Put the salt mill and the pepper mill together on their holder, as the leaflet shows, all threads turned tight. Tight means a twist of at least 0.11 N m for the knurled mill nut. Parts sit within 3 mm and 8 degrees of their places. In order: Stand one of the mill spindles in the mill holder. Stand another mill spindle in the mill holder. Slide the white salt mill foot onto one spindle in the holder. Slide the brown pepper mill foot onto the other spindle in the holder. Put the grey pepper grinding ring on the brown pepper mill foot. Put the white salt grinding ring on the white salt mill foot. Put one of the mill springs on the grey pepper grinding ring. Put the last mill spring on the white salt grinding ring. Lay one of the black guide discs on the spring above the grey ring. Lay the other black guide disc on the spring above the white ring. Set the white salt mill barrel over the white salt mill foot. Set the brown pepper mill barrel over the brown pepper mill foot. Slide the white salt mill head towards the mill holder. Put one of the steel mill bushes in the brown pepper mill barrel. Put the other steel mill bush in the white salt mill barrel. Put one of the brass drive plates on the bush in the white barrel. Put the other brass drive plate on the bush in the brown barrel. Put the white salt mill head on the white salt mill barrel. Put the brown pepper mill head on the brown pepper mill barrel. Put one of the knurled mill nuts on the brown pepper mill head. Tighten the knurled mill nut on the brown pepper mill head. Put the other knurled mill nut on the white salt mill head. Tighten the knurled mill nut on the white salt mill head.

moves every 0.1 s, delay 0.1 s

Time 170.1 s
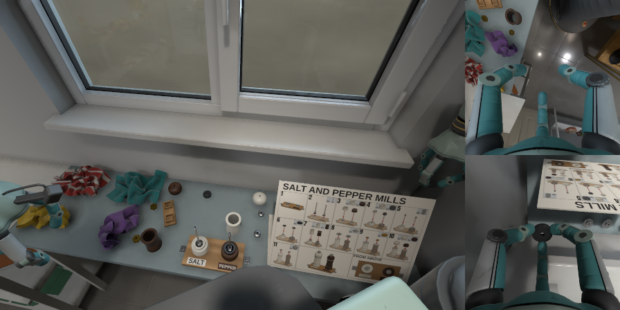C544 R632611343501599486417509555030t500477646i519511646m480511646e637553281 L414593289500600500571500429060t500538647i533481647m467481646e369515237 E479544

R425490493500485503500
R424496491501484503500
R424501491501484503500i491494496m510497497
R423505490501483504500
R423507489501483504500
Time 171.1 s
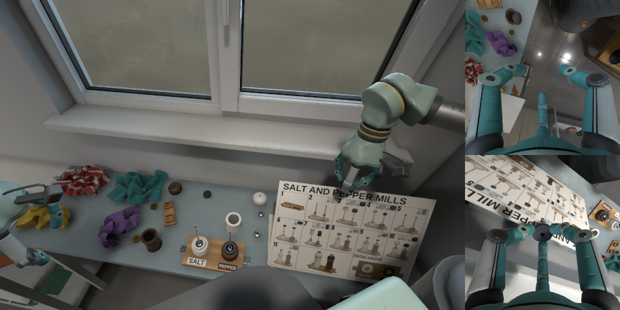C544 R572613336500599488401502513030t500477646i519511647m481512646e627555303 L414593289500600500571500429060t500538647i533481647m467481646e370515237 E479544

R425514487502485503500
R426515486502485502500
R426517486502486502500
R427519486503486502500
R427521485503487502500
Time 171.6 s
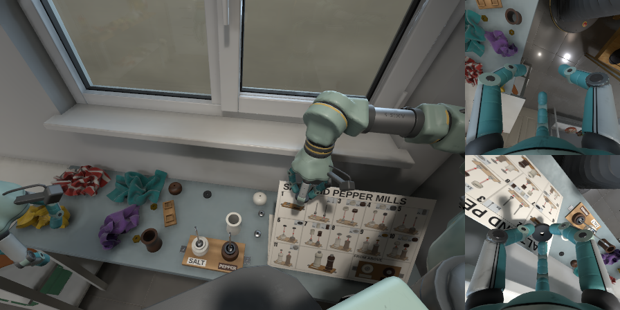C544 R542620332500600491400499492030t500477646i519510647m480512646e608560323 L414593289500600500571500429060t500538647i533481647m467481646e370515237 E479544

R428523484504487501500e432520543
R429525483504488501500e427521538
R430526484504489500500e424520533
R432527484503489500500
R437527485503490500500
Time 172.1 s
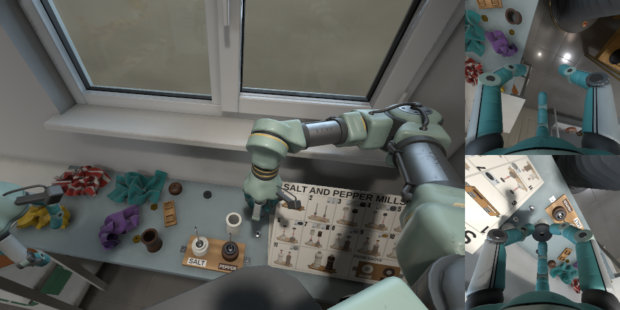C544 R514630326500600496403499475030t500477646i519510647m480512646e580568338 L414594289500600501571500429060t500538647i533481647m467481646e370515237 E479544

R452525488503492501500
R469522491502495501500
R486514495
R495507498
hold
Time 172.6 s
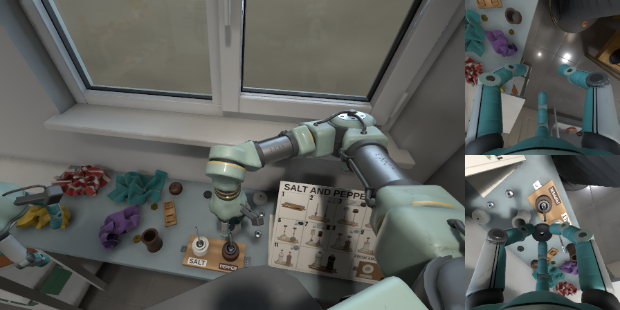C544 R498639322501600499406500466030t500477646i519510647m480512646e565575341 L414594289500600501571500429060t500538647i533481647m467481646e371515237 E479544

hold
hold
hold
hold
hold
R503499499
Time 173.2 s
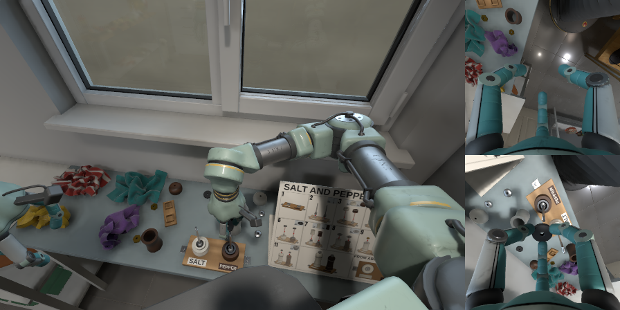C544 R497640323500600499406500466030t500477646i519510647m480512646e565575341 L414594289500600501571500429060t500538647i533481647m467481646e370515237 E479544

hold
hold
hold
Ri489495495m508495496
hold
hold
